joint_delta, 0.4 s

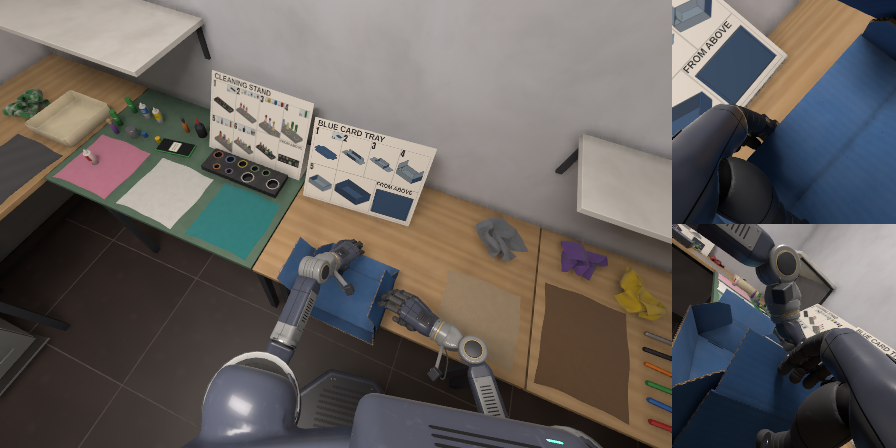R joints -64 -24 47 103 88 -47 -79, 373 -24 95, 27 54 -80, 35 72 60, 56, tips 15 11 124, 21 83 126, 4 82 125, -12 83 122, -27 85 109. L joints 40 12 -48 86 31 -50 -30, 527 118 25, 17 -10 -98, -84 50 -20, 96, tips 15 11 124, 21 -104 125, 4 -105 125, -13 -105 121, -28 -103 103. Torso joints 600. Base. Camera 96 121 1004, 50 7 -86, 21 -98 5

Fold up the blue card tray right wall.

R681378257577639712348512t500496500i500508499m500503500r500503500l500505499 L508488500487515518468499t499498500i501502501m500500500r500500500l500500500 B500500500
